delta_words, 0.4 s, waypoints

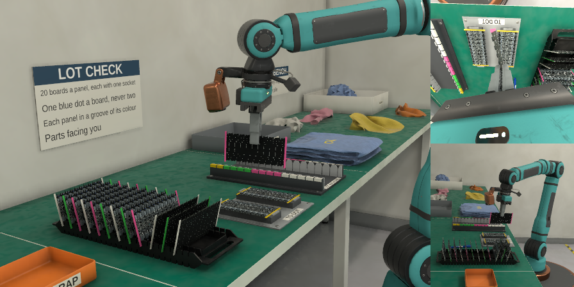R 86 218 1100, -4 100 7, -31 5 -95, 4. Camera 407, -1 20 98, 100 3 0

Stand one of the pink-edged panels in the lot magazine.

R right 40 away 94 tipnear 1 cw 33 close 3
